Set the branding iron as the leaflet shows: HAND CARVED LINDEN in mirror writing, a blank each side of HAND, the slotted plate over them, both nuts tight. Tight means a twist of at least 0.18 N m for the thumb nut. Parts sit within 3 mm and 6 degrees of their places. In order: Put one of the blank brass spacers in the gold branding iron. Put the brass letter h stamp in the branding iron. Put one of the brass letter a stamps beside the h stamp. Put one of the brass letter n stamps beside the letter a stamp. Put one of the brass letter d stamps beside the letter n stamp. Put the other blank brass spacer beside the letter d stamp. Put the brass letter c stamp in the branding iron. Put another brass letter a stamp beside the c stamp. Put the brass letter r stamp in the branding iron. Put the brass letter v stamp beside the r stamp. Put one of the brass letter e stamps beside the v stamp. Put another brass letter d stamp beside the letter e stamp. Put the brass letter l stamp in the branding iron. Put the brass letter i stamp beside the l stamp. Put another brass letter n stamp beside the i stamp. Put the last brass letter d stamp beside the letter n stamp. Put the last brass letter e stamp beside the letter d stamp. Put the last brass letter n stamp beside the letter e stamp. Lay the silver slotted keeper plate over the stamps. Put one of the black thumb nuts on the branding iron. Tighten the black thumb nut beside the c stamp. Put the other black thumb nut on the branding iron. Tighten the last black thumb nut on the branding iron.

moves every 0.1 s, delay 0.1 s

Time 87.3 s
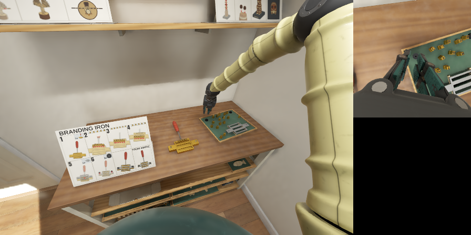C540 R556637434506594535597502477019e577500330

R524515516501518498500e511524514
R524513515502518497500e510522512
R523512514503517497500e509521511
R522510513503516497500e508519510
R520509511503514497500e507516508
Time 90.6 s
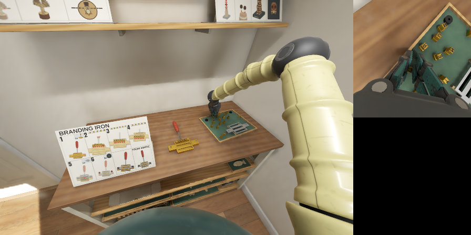C540 R579656449530590533574500432012e586524343

R491473491499491500500e510479486
R482470482499481499500e513471480
R473476473499472498500e515470477
R467486467499467498500e516475478
R467494466499466498500e519482480
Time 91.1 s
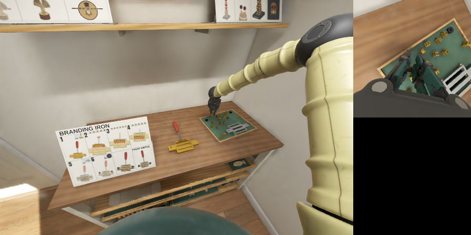C540 R570643441520590540591498459012e592513336

R468497467499465498500e523488482
R470498469499465498500e526494484
R471498470499465498500e528499485
R472499469499464498500e531504486
R472500469500464498500e534509488
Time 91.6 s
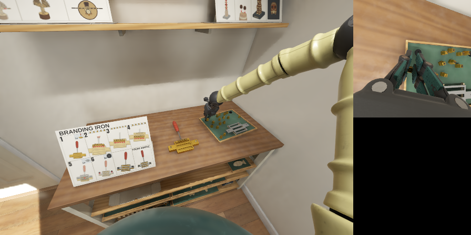C540 R553641423496590544597493523012e602506326

R473500469501465499500e537514489
R474501469501465499500e540521490
R474501469501465499500e542528491
R475502468501465499500e542533492
R475501467501464499500e540537493
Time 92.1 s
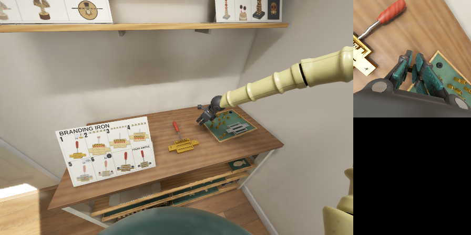C540 R539641406472589536563488577012e620514320

R475502465501464499500e536539495
R474502464501464500500e530539497
R473502462502465500500e522537500
R472503460502467501500
R472504460501469501500
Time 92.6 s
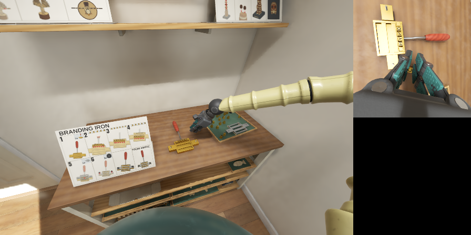C540 R525641387457589516502484599012e636531318

R476506467501476501500
R481509475500483501500
R489511486499491500500
R496511495
R500508499
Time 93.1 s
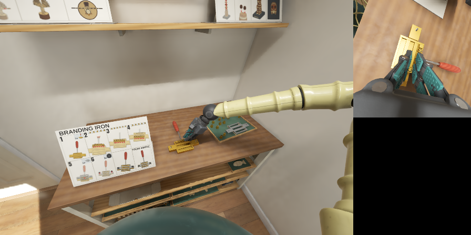C540 R515646373454589502470483594012e637540322

hold
hold
hold
hold
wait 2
R498504499
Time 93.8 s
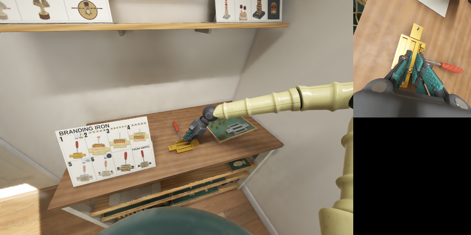C540 R516647373454589501470483594012e637540322

R496509499501500501500e498507504
R497511499e499508504
R499509500e499506503
R500509499
R500508499
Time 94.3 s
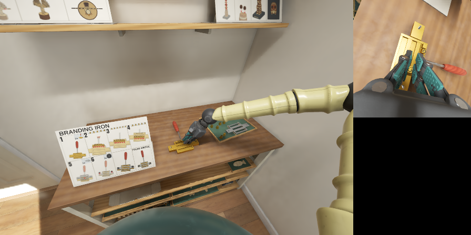C540 R514652373453588502470482594012e636543324

R501505499
R503502499499500499500
R503503501494500498500
R501503504489500496500
R499504504489500496500
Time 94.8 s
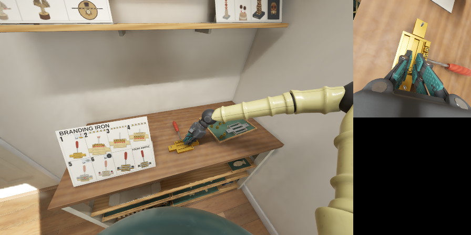C540 R516654373454589497470488595012e636544325

R499503503491500497500
hold
R500501501
hold
hold
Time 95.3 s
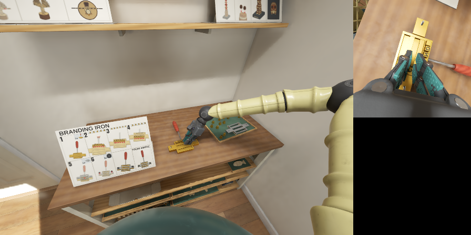C540 R515655374457590487470499595012e632547329

R500500500
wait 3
R499500500500500500514
R499500500500500500507
hold
hold
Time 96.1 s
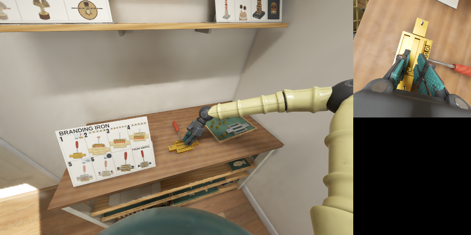C540 R515655374457590487470499595020e632547329

R500495500
R500486500
R505478505501498499500
R518477517501496498500
R531482528501495496500
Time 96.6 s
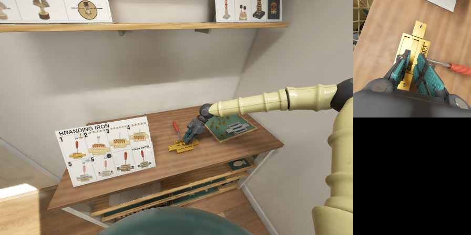C540 R516650375458590488469499595019e633544327

R539490536502493494500e505500496
R542494540503491492500e501502500
R543496541504490491500
R543498540504490491500
R544500540505489490500
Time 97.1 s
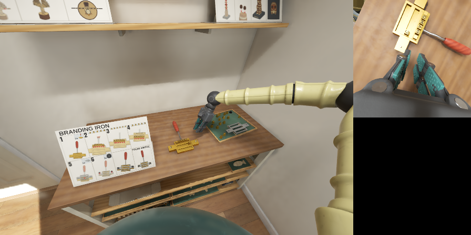C540 R537644394470594487456498590019e635544325

R544501540506488490500e493500506
R544501540506489490500e494503506
R545502540506489491500
R545504540507489491500
R544505538507491492500
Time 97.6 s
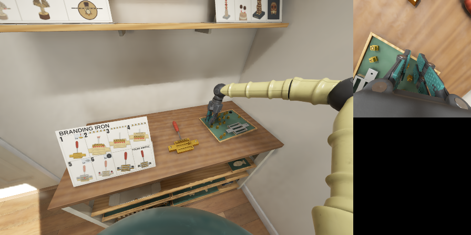C540 R561644416488599492438499579019e632545328

R541505535505492494500e496508506
R536506531504494495500e497511506
R528510525504496496500
R518513518503497497500
R508513508
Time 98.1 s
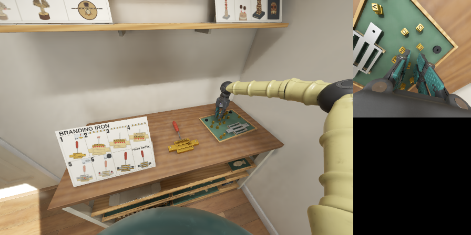C540 R581648433498600499428499570019e630549331

R501511502
R499506500
hold
hold
hold
hold
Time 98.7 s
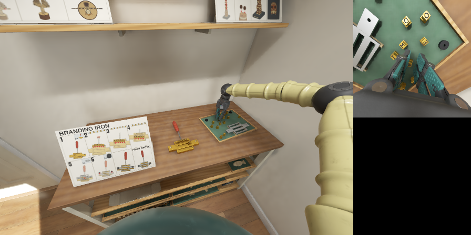C540 R584652436499600500427500569019e629551332

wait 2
R500508499500499500500
R501515499
R500516500500499499500
R500511500
R499506499
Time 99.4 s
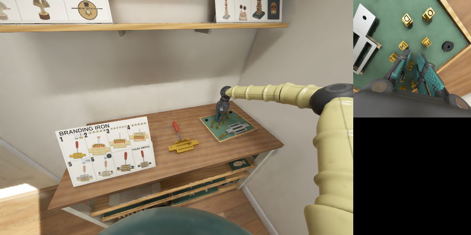C540 R584657436500600500427500568019e628553333

R500501499500500500481
hold
hold
hold
R499498500
R499489500e503498497
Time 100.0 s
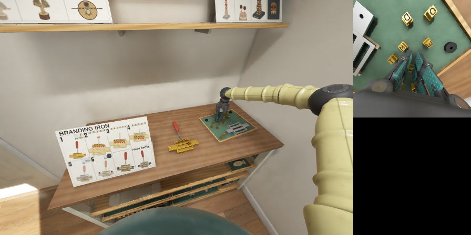C540 R584658435500600500426500568012e628554334

R498479498
R488472489501502501500
R476471479501505501500
R463477469501507501500e506478488
R454485462502508502500e505480489
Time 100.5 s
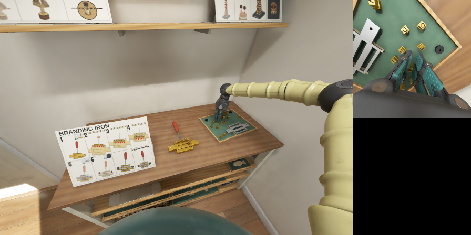C540 R579648431499600501429498570012e630547330

R450492458502509503500e502479490
R450495457502511503500e499481493
R449498457502512503500e496483496
R449499457503511503500e491482499
R448500457503511502500e486481502
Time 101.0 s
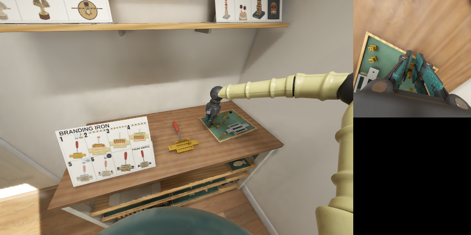C540 R553643409496600507443492582012e631536325

R449500457503512502500e482483505
R449500457502511502500
R450501457502510502500
R453502460502509502500e471483510
R457503464502507502500e472488511
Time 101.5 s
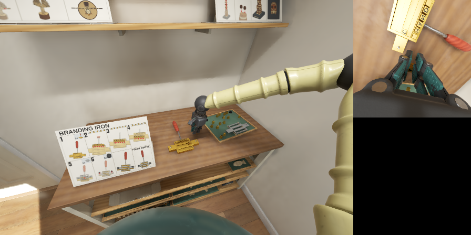C540 R526644386495599514462485591012e619525328

R465505471501505501500e474492511
R474507478501503501500e478496510
R485510487e487502508
R495511495
R500508500
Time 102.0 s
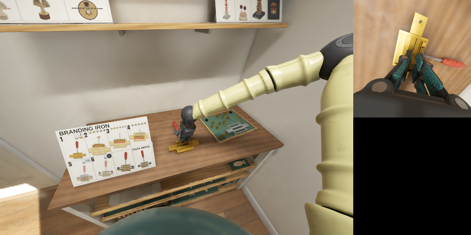C540 R510647372495598517470482594012e607521333

hold
hold
hold
hold
hold
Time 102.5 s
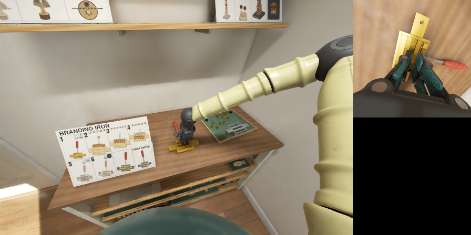C540 R510649372494598517470482594012e607522334

hold
R500505500500501500500
R500510500
R500512500500501499500
R500510500
R500509499500500500500
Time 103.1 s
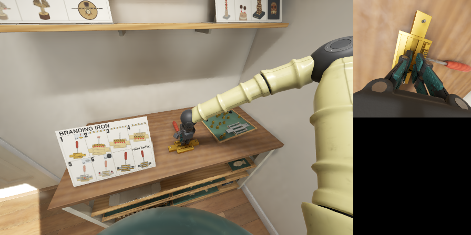C540 R510653372495598517471483594012e605523336

R501508499
R502505499e503506501
R502502499499500500500
R502502500494500498500
R502503502490500496500
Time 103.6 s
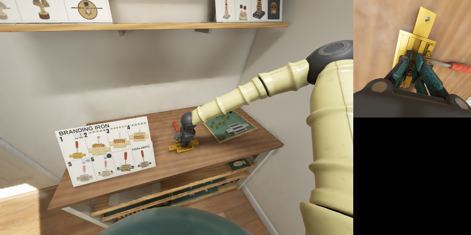C540 R510656371495599516471483594012e605526337

R501504503489501496500
R500503502490501497500
hold
hold
R501501500
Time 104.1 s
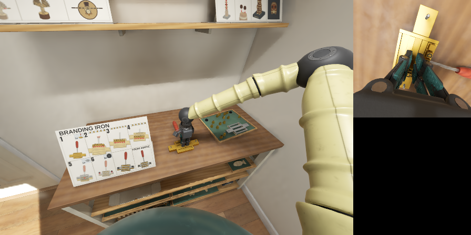C540 R510657373500600500471500596012e603529340

hold
hold
R500500500500500500500
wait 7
R500500500500500500514
R500500500500500500507
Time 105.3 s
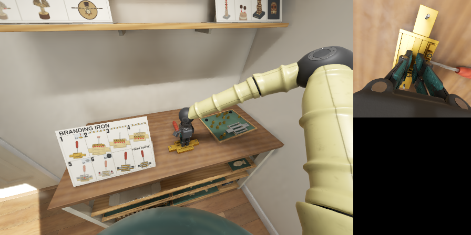C540 R510657373500600500471500596012e603529340

hold
hold
R499497500
R499488500500502500500
R502479504500507500500
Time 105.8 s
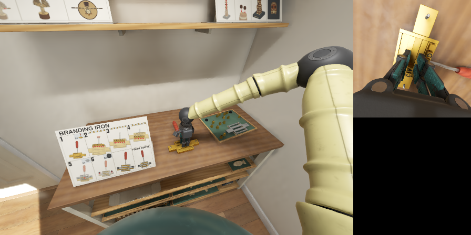C540 R510657373500600500471500596019e603529340

R511477516500519501500e511490490
R520480529500529502500e516494489
R525487535500534503500e515497490
R526492534500536503500e511497492
R525495532501536502500e509497494
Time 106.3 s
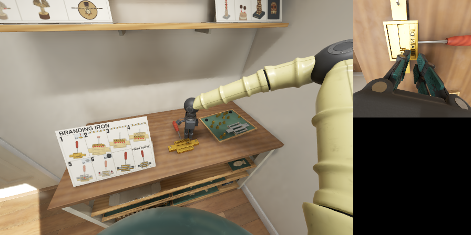C540 R518647383497600501510499600019e608525334

R524495530501535502500e507495494
R524497528501536502500e503494495
R524498526502536502500e501493495
R524498524503535501500e500492495
R524497523503535501500e498490496
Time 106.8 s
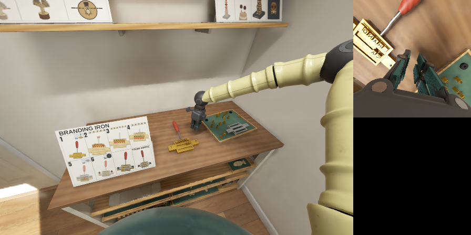C540 R531645399494600505570500571019e612522331

R524497522503536501500e494489497
R524499520503536500500e491488498
R523499519503535500500
R523498518503535500500
R523498516503536500500e484487500
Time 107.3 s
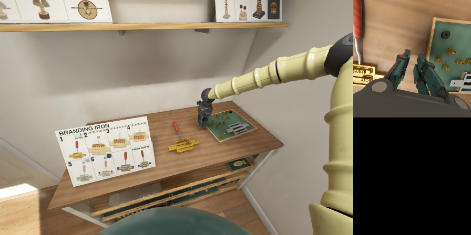C540 R544644411499599512599500512019e609517330

R523498515503536499500e483488501
R522499514503536499500e480489503
R521499513502535498500e477490504
R520499513502535498500e476492505
R520498513502536498500e476494506
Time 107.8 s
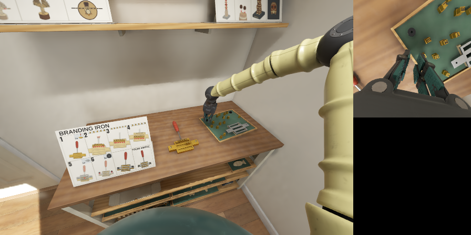C540 R557644419509599514585500447019e599511331

R520498512502536497500e476496507
R519499511502536497500e476499508
R517500511502535497500e477502510
R517499512501535497500e478506511
R517499512500535497500e480509512
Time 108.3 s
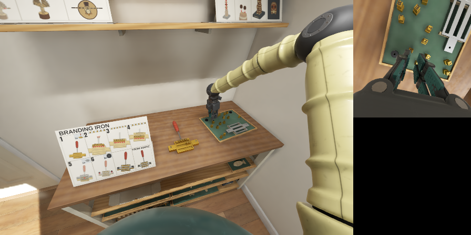C540 R567644426521598507533500406019e587510335

R516501512500536497500e482513513
R515500513500536497500e484516513
R515500514500535497500e487520514
R516500515499535497500e490523515
R516501516499535497500e492527516
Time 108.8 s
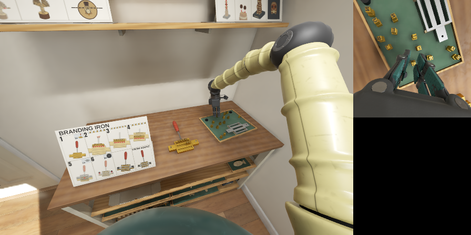C540 R576643433525596491466500406019e579518342

R516502518499536497500e494532517
R517502520498535498500e497538517
R519502523498535498500e500546518
R520505525498534498500
R519509524499530499500
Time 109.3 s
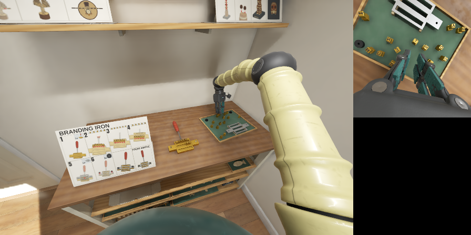C540 R586644444516595472415499448019e577537351

R515512519499523499500
R508513510499512499500
R502512503
R500506500
hold
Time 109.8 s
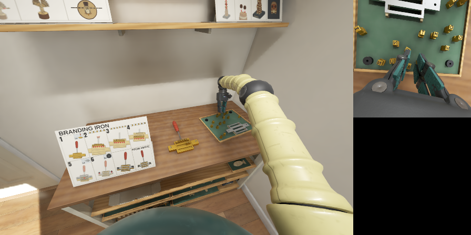C540 R592650452507594466402500480019e577560357

hold
hold
hold
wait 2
R501508500
R502516501501499500500
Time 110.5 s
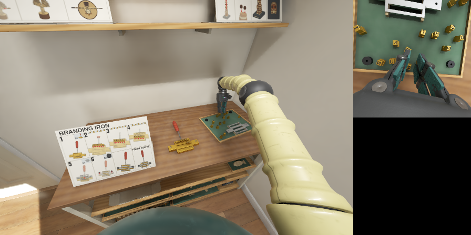C540 R592650452507594466402500479019e577560357

R501517501
R500511501
R499505500
R499501499500500500481
hold
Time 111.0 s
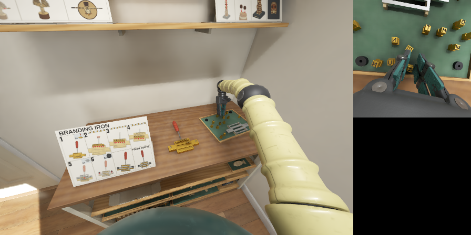C540 R593657452507594467402500479019e577565357

hold
hold
R499498500
R499489500
R498480499500498500500
R493473492500487501500
